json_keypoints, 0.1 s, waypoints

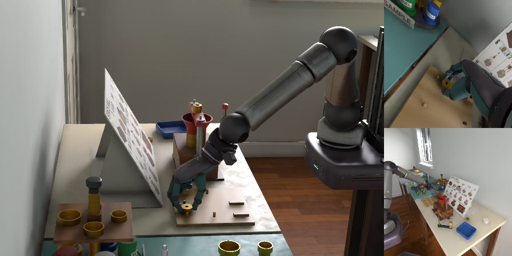R 573 313 27, 0 0 -100, 100 0 0, 21, tips 15 29 124, 24 65 126, 6 65 125, -10 43 56, -22 42 51. Base. Camera 776 1777 801, -13 -93 -35, -99 12 4
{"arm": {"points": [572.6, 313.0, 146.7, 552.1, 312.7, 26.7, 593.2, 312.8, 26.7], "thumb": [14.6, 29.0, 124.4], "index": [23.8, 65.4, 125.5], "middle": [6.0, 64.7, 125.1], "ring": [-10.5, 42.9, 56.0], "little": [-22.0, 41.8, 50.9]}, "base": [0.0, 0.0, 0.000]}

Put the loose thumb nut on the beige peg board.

{"arm": {"points": [572.8, 312.6, 145.4, 559.2, 312.2, 25.4, 586.1, 312.3, 25.4], "thumb": [14.6, 33.0, 123.4], "index": [23.3, 63.4, 125.5], "middle": [6.0, 62.2, 124.6], "ring": [-10.7, 43.2, 55.8], "little": [-21.6, 41.8, 50.9]}, "base": [0.3, -0.1, 0.000]}
